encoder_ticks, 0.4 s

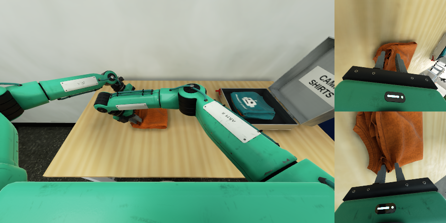R joints 80 -21 -98 65 73 -110 85, 504 176 49, 14 -48 -87, -1 -88 48, 26. L joints 87 47 -103 87 -61 56 28, 644 199 64, 0 -55 -83, 0 -83 55, 30. Torso joints 594. Base. Head 0 50. Camera 133 3 581, 64 0 -77, 0 -100 0
2959,1814,928,2789,2883,799,3010,26,3038,2584,882,3042,1353,2684,2362,30,594,0,0,2048,2049,2617

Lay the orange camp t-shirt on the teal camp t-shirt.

2981,1875,997,2887,2893,861,3048,31,3112,2573,850,3067,1295,2743,2447,34,593,0,0,2048,2049,2618
